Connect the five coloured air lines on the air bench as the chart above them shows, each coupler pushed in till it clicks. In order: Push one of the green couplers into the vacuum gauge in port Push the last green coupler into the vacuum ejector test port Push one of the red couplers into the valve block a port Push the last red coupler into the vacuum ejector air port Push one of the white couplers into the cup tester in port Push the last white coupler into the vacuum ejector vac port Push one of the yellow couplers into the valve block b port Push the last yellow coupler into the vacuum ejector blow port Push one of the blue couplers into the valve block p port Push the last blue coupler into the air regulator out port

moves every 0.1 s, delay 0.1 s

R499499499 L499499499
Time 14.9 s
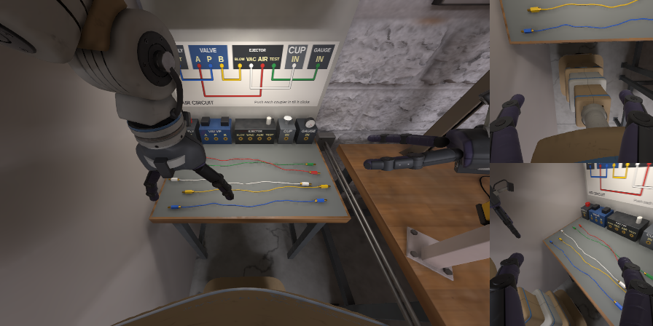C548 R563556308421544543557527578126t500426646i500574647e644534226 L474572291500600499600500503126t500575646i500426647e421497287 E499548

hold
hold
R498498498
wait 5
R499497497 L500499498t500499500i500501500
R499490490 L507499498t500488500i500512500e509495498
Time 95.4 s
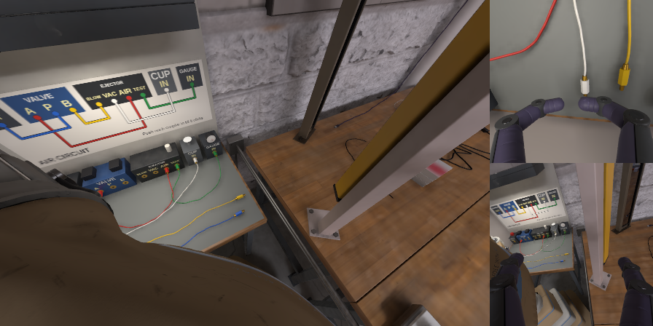C551 R584533253451544575587527542126t500426646i500574647e612529146 L359653280478597508545517412017t500517631i500483631e432612258 E527551

L493504492
hold
hold
hold
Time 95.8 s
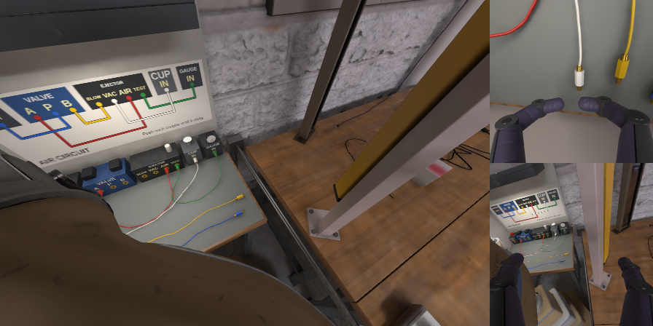C551 R584533253451544575587527542126t500426646i500574647e612529146 L356654277476597504549516414017t500517631i500483631e430612257 E527551

hold
hold
L500500501
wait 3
L504506500499500495500t500503499i500497499
L506514500498500490500
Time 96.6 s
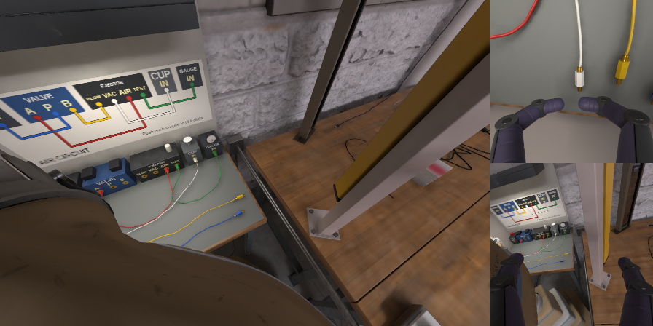C551 R584533253451544575587527542126t500426646i500574647e612529146 L356654277476597504549516414017t500517631i500483631e430612257 E527551

L505519500498501487500
L503521500498501487500t500501500i500499500
L501520500498501489500
L500517500498500492500
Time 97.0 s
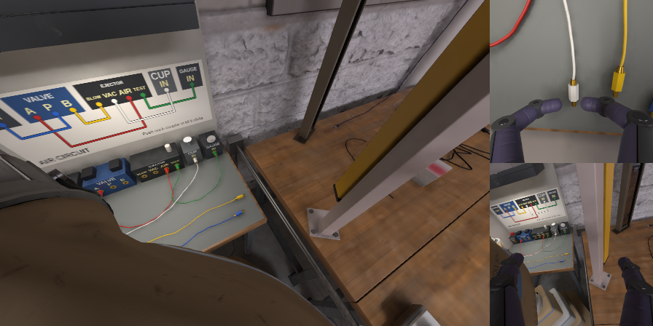C551 R584533253451544575587527542126t500426646i500574647e612529146 L359662277492600501550505414022t500520630i500481630e426611260 E527551

L500514500499500496500
L501511500
hold
L500501500
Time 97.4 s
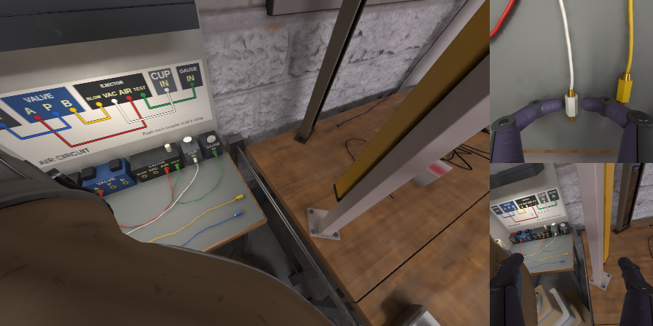C551 R584533253451544575587527542126t500426646i500574647e612529146 L359669277500600500550500413022t500520630i500481630e423610264 E527551

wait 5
L499499500
hold
hold
hold
Lt500494500i500505500
hold
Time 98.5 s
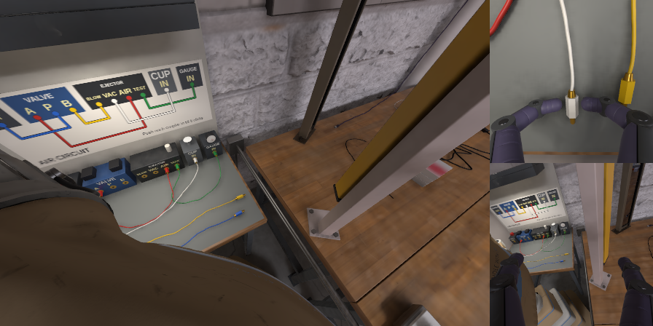C551 R584533253451544575587527542126t500426646i500574647e612529146 L359669277500600500550500413022t500520630i500481630e423610264 E527551

hold
Lt500497500i500505500
Li500505500
Lt500501500i500502500
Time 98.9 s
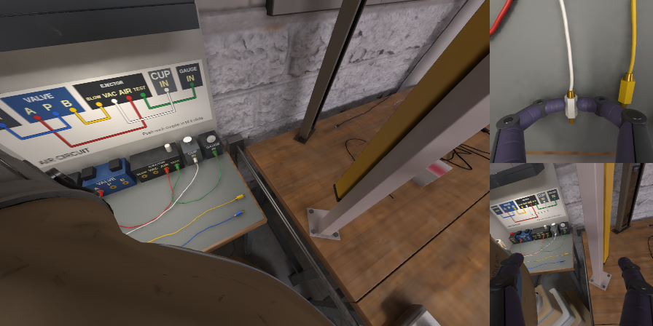C551 R584533253451544575587527542126t500426646i500574647e612529146 L359669277500600500550500413011t500514630i500486631e423610264 E527551

L500496500t500499498i500504497
L500491501
L502486503500502501500t500497499i500505498
L504482506501505503500t500496499i500505498
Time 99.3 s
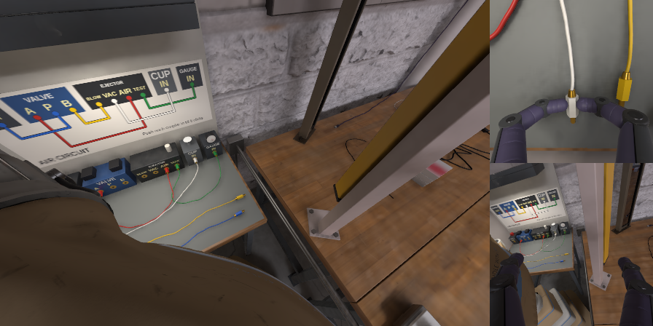C551 R584533253451544575587527542126t500426646i500574647e612529146 L359667277499600500550500413009t500514629i500488630e423610263 E527551

L506480511502509506500t500496498i500506497
L508479517502513509500t500495498i500507497e513502488
L511480521502516510500t500494497i500508496
L513481524503517510500i500509496
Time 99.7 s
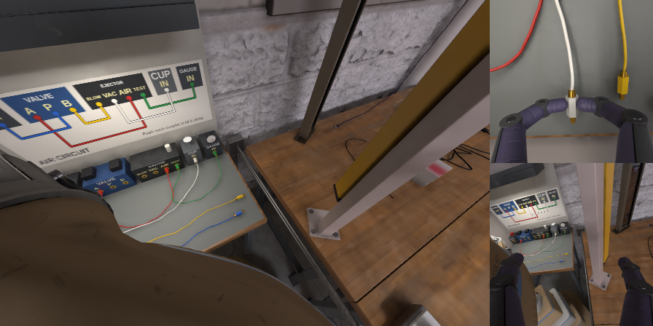C551 R584533253451544575587527542126t500426646i500574647e612529146 L362659283489599503536506407009t500514630i500488630e426611259 E527551

L514483525503517509500t500493496i500510495
L514486527502517508500i500511494
L515488527502517507500t500492495i500512493
L517489528502518507500
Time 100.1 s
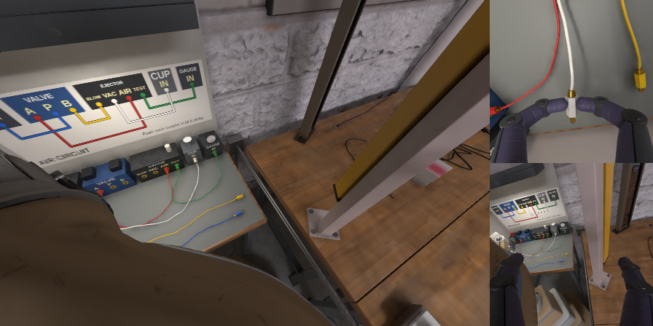C551 R584533253451544575587527542126t500426646i500574647e612529146 L367652294478597509511512401008t500513630i500488630e433612255 E527551

L518490529502519506500t500491495i500514492
L519493530501519505500
L520495530501519504500t500490494i500515491
L521496529500519503500
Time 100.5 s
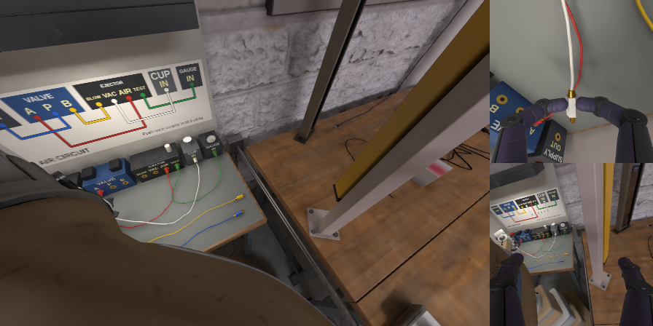C551 R584533253451544575587527542126t500426646i500574647e612529146 L375649306473595517483513402008t500513630i500488630e436612253 E527551

L523498529500520501500t500489493i500516490
L524500528499519500500
L524502527498519498500t500488492i500518489
L524503526497519498500
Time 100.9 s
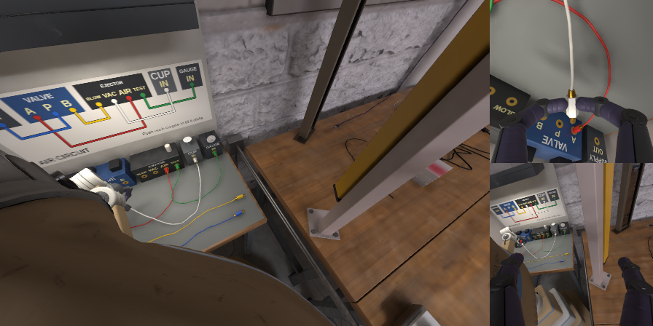C551 R584533253451544575587527542126t500426646i500574647e612529146 L385648319477595523457511411008t500513630i500488630e437612254 E527551

L523505526497519497500t500487492i500519488
L522507525496519496500
L521508526495519495500t500486491i500520487
L519509526495518495500t500486490i500521485
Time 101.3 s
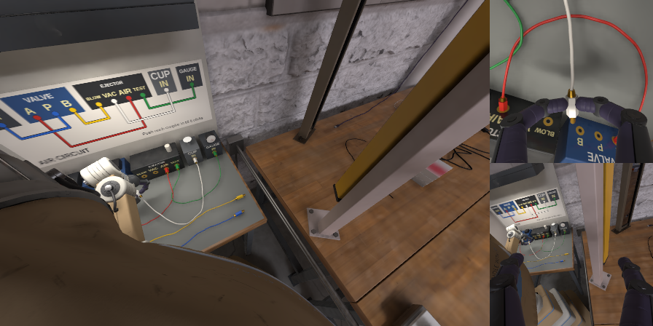C551 R584533253451544575587527542126t500426646i500574647e612529146 L395651329488597522434509425008t500513630i500488631e437612261 E527551

L516511526494517494500
L513512527493517494500t500485489i500523484
L507511527493516494500
L502511525493514493500
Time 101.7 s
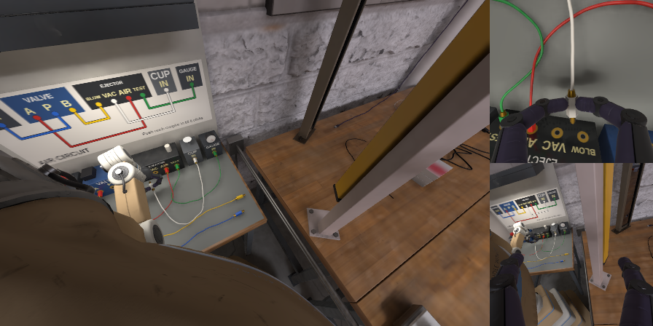C551 R584533253451544575587527542126t500426646i500574647e612529146 L401656341500599514418508443008t500513630i500488631e436612274 E527551

L498509520494510494500t500484488i500524482
L496506515495506496500
L496503509497504498500t500483487i500525481
L497500503
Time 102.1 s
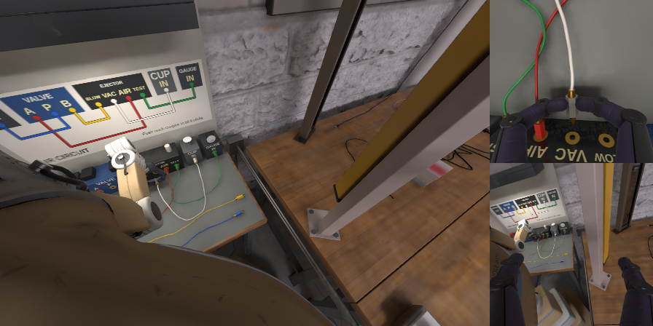C551 R584533253451544575587527542126t500426646i500574647e612529146 L401660348509599505412510454008t500513630i500488630e432608287 E527551

hold
hold
hold
hold
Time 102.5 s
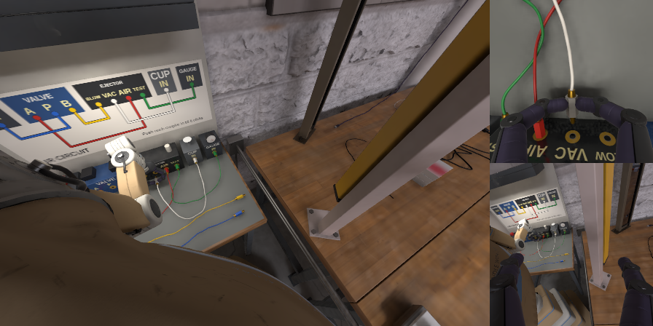C551 R584533253451544575587527542126t500426646i500574647e612529146 L401660349509599505411510455008t500513630i500488630e431607289 E527551

L498498505498500498500
L495497510496501497500
L493497511496501498500
L494497510
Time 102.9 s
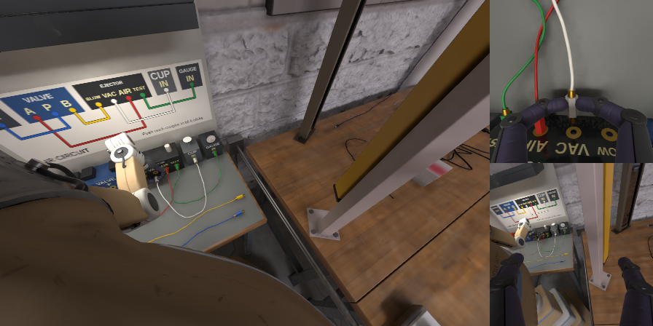C551 R584533253451544575587527542126t500426646i500574647e612529146 L400660352512599501411511455008t500513630i500488630e429605293 E527551

L495498509
L495498507
L495499507
L495498509
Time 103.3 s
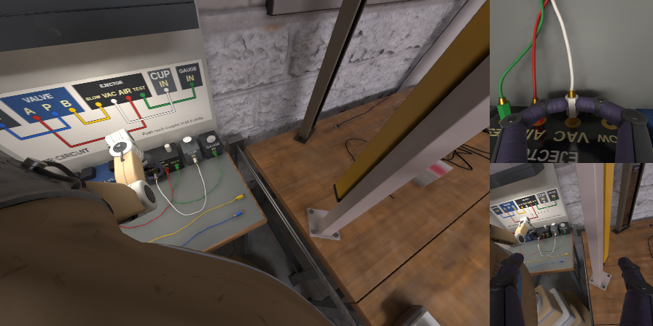C551 R584533253451544575587527542126t500426646i500574647e612529146 L398660355512599500411511455008t500513630i500488631e426603297 E527551

L494498510
L494498510
L494498509
L495498507
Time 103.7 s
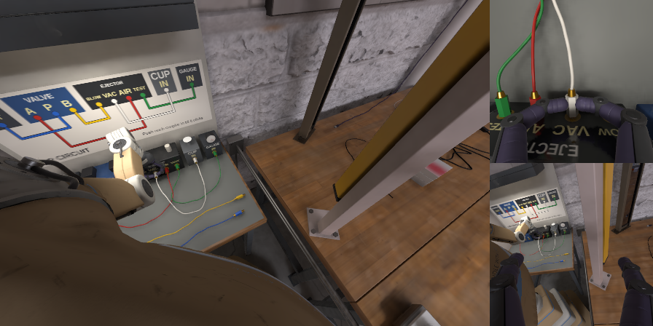C551 R584534253451543575587527542126t500426646i500574647e612529147 L396660358513599499411511455007t500513630i500489630e424601301 E527551

L497497503
L499497499
L500497498
hold
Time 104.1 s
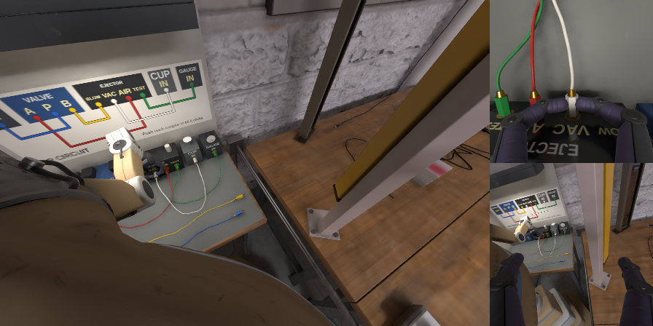C551 R584533253451544575587527542126t500426646i500574647e612529146 L397660357512599500411511455007t500513630i500489630e425601300 E527551

hold
hold
L498497501
L497498503
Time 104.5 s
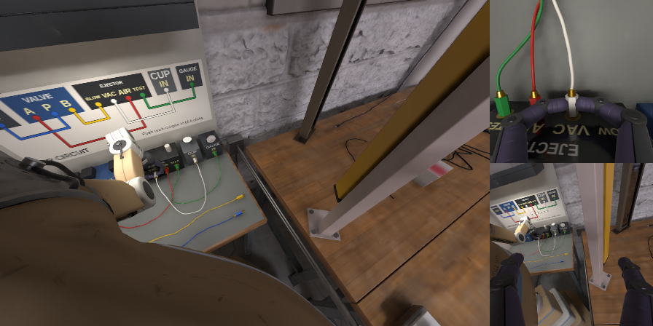C551 R584533253451544575587527542126t500426646i500574647e612529146 L397660357512599500411511455007t500513630i500489630e425601299 E527551

L496497507
L494497509
L494498509
L495498507
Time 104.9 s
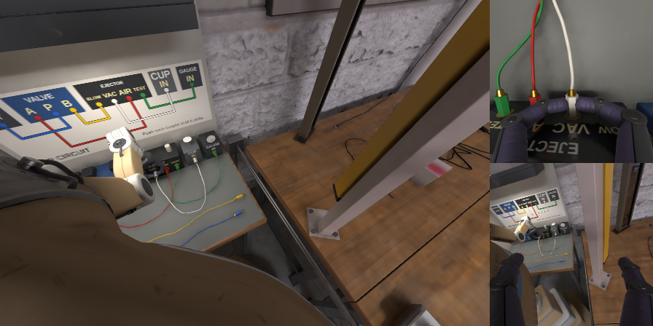C551 R584534253451543575587527542126t500426646i500574647e612529147 L396660359512599499411511455007t500513630i500489630e424600302 E527551

L498497502
L500497497
hold
L500497497
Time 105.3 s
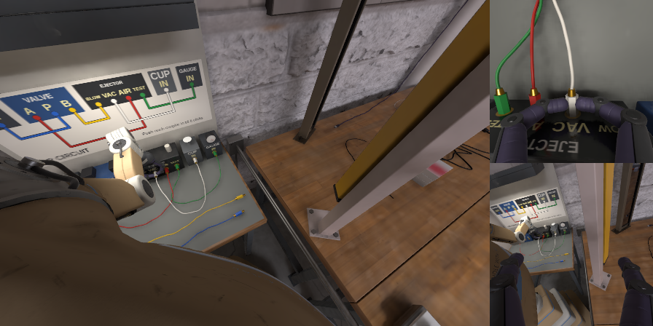C551 R584533253451544575587527542126t500426646i500574647e612529146 L396660358512599500411511455007t500513630i500489630e425601300 E527551

hold
hold
L500498499t500487491i500520487
L500499499t500495497i500508496
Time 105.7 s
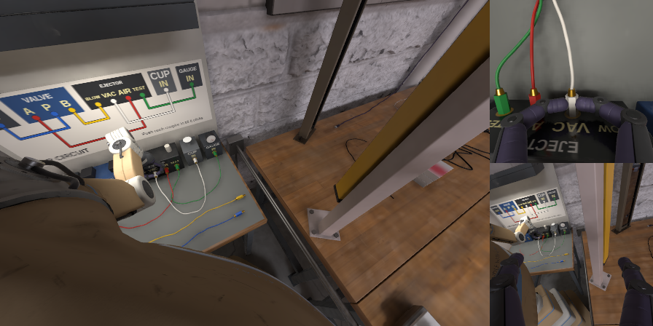C551 R584533253451544575587527542126t500426646i500574647e612529145 L396660357512599500411511455007t500513630i500489631e425601299 E527551

L500499500t500501500i500499500
L499498499t500503500i500497500
L498491495501499500500t500505500i500495500
L496484490502497499500
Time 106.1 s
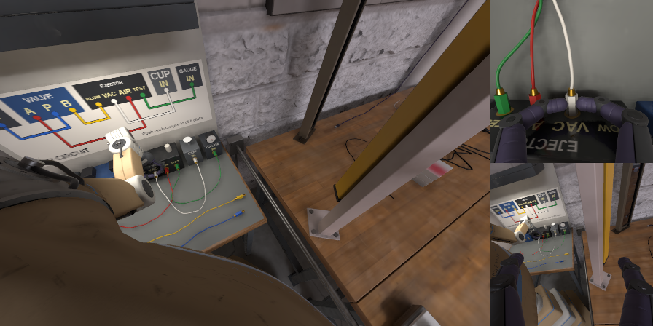C551 R584533253451544575587527542126t500426646i500574647e612529146 L396660358512599500411511455011t500515631i500487631e425601300 E527551

L493481484507494498500t500502500
L490482478512491498500i500499500
L489484474515489497500t500499500
L488486472515488497500
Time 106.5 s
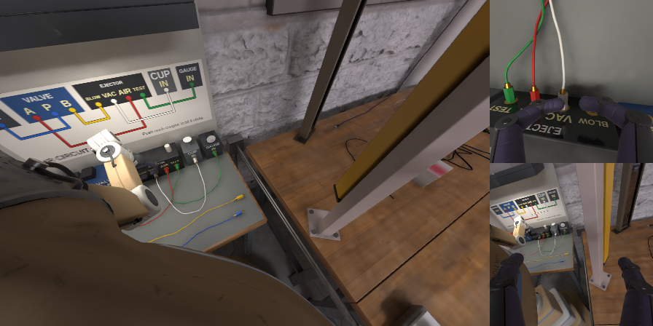C551 R584533253451544575587527542126t500426646i500574647e612529146 L393652351513598514417519448017t500518631i500484631e428605294 E527551

L488488472514488497500e523506490
L487490471513487497500
L485491466511486497500
L485491462507484498500
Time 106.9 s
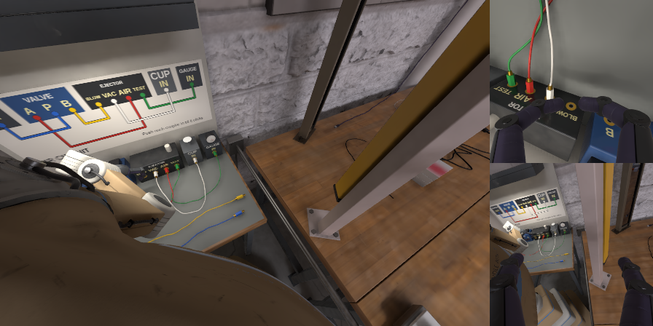C551 R584533253451544575587527542126t500426646i500574647e612529146 L388647340513592537428534440017t500517631i500484631e439607290 E527551

L484492458504482498500
L484493457501480498500
L485495458497481498500
L486496460494481498500
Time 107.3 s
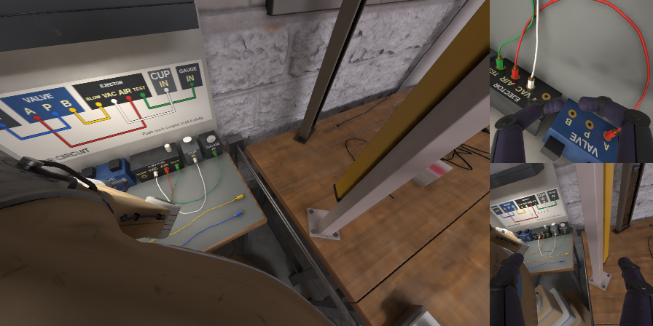C551 R584533253451544575587527542126t500426646i500574647e612529146 L382644323504589544447540425016t500517631i500484631e443608289 E527551

L487498462493481497500
L489500464492482497500
L490501465492483498500
L491501466492483498500
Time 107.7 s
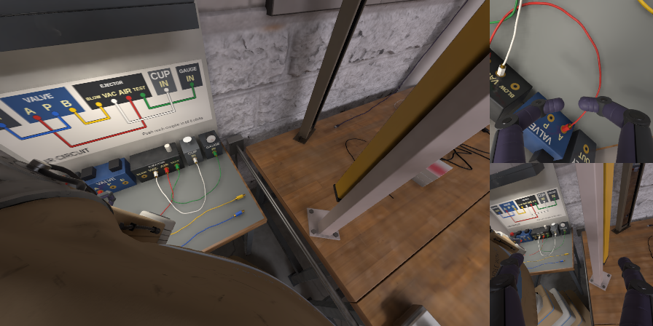C551 R584533253451544575587527542126t500426646i500574647e612529146 L377644307497594535470533410016t500517631i500484631e441611280 E527551

L492502467492483498500
L492503468492482499500
L493504468492482499500
L494505468492482500500
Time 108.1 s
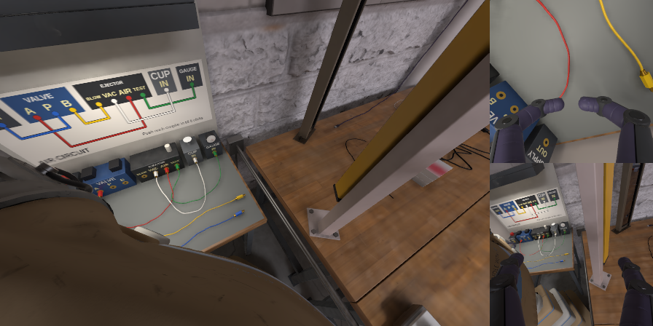C551 R584533253451544575587527542126t500426646i500574647e612529146 L373645293491597523495523403016t500517631i500484631e440612270 E527551

L494506468493482501500
L494507468494481501500
L495508469495482502500
L495510468495482503500
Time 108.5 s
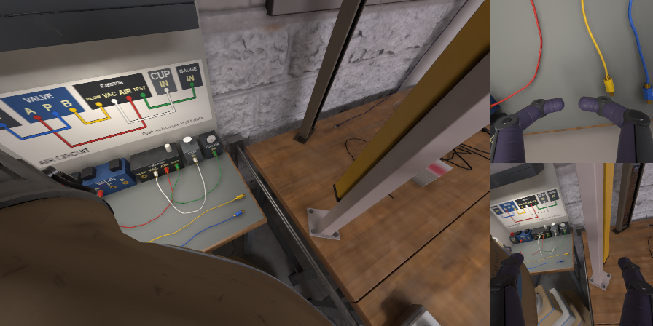C551 R584533253451544575587527542126t500426646i500574647e612529146 L371648280486598511521514403016t500517631i500484631e440612260 E527551

L496510471496483504500
L497510474497485504500
L498509480498488503500
L498508485499491502500
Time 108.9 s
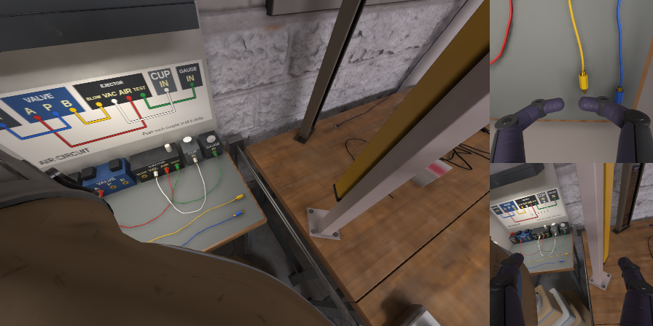C551 R584533253451544575587527542126t500426646i500574647e612529147 L370652268480598502542511410016t500517631i500484631e444612254 E527551

L499504493
L499501498499499500500
hold
hold
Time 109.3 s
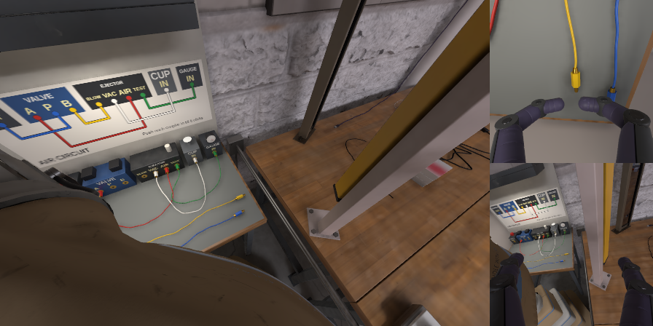C551 R584533253451544575587527542126t500426646i500574647e612529146 L370654265479598500547510412016t500517631i500484631e445611254 E527551

hold
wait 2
L500500502
hold
hold
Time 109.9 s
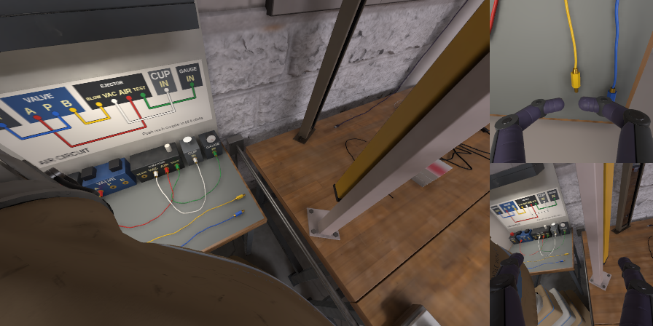C551 R584533253451544575587527542126t500426646i500574647e612529147 L370654265479598500547510412016t500517631i500484631e445611253 E527551

L499499500
hold
L500503500500499498500t500503500i500497500
L502511500500499494500
L502518500500499490500
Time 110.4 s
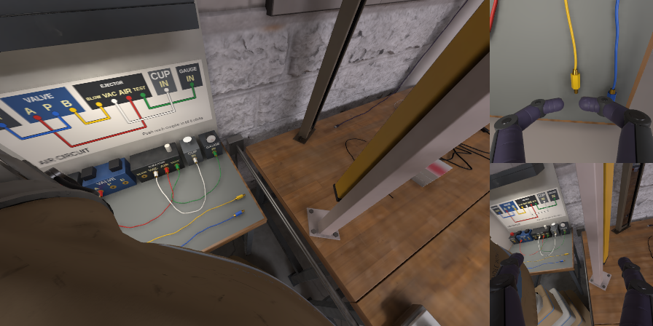C551 R584533253451544575587527542126t500426646i500574647e612529147 L370655265481598500548509413019t500518631i500482631e445611253 E527551

L502522501500499487500
L500521501501498488500
L500520501501499491500
L499516500500500495500
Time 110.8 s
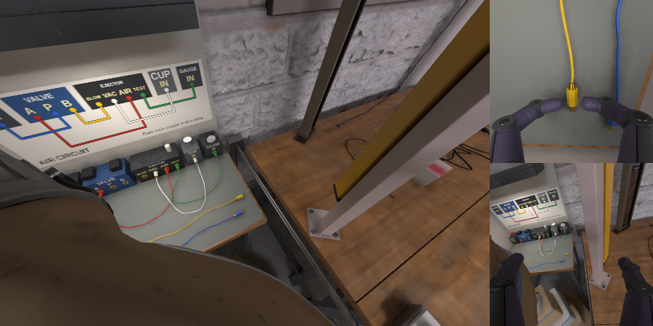C551 R584533253451544575587527542126t500426646i500574647e612529146 L371664265497600501550502414022t500520631i500481631e439612257 E527551

L499512500
L500507500
hold
hold
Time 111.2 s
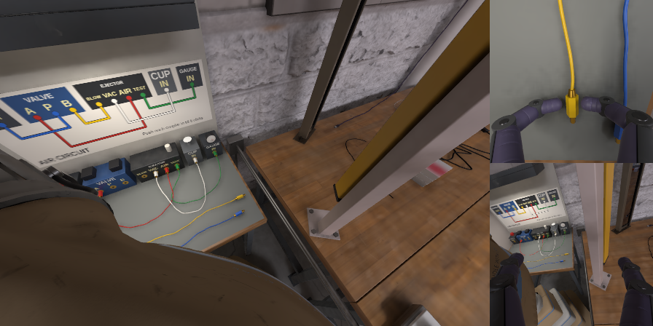C551 R584533253451544575587527542126t500426646i500574647e612529146 L371669265500600500550500413022t500520631i500481631e437612260 E527551

hold
Lt500493500i500505500
hold
Lt500494499i500505499
Lt500497499i500506499
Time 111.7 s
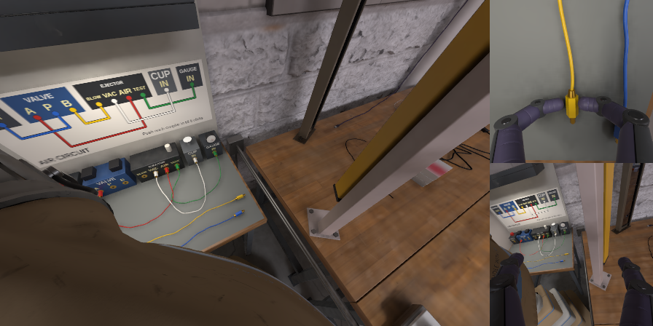C551 R584533253451544575587527542126t500426646i500574647e612529146 L371669265500600500550500413014t500515631i500484631e437612260 E527551

Lt500502499i500501499
Lt500499498i500505497
L500497501
L499491501t500497499i500505498
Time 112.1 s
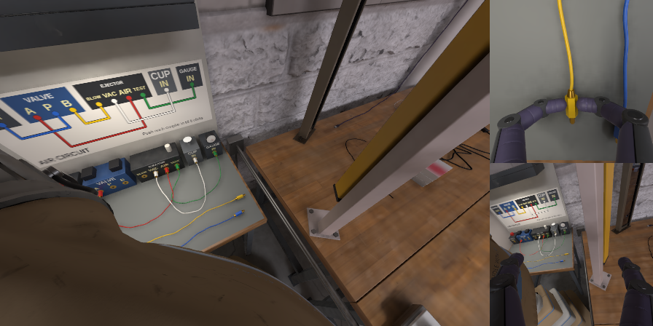C551 R584533253451544575587527542126t500426646i500574647e612529146 L371669265500600500550500413010t500514629i500487629e437612260 E527551

L499486503500502501500
L498483507501506502500t500497498i500505498
L498482511502510503500t500496498i500506497
L497480516502515504500t500495498i500507497
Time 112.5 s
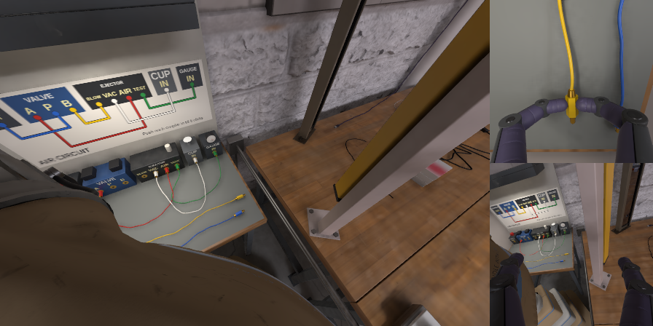C551 R584533253451544575587527542126t500426646i500574647e612529147 L371663267498600501545502411009t500514629i500488630e437612258 E527551

L497481521503518506500i500508496
L497482524503518506500t500494497i500509496
L497485525504518506500i500510495
L497487525504518507500t500493496i500511494e504500510
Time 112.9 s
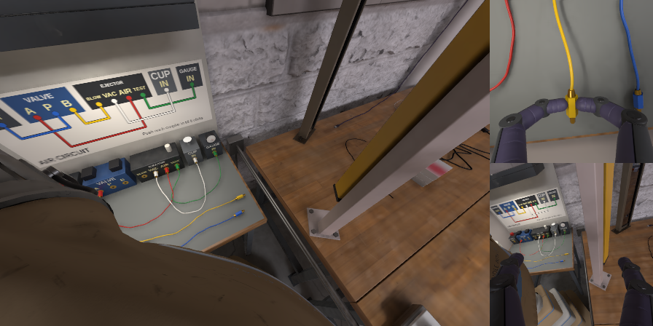C551 R584533253451544575587527542126t500426646i500574647e612529146 L370656276491599506522508403008t500513630i500488630e439612260 E527551

L497489525504518507500
L498491526504518507500t500492495i500513493
L498492527504517506500
L499493528504518506500t500491494i500514492
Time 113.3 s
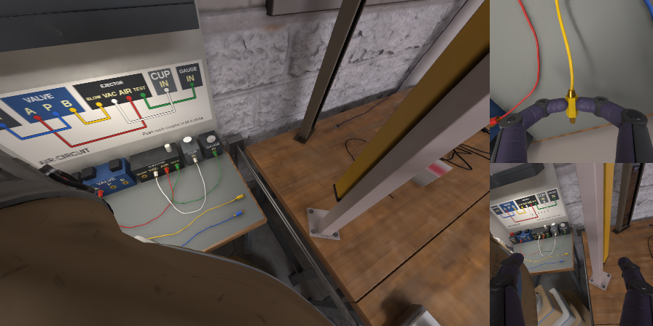C551 R584534253451544575587527542126t500426646i500574647e612529146 L368652287483597515495514401008t500513630i500488630e441612265 E527551

L500495528503518506500
L501496529503518506500t500489494i500515491
L502498530502518505500i500516490
L504500529501518504500
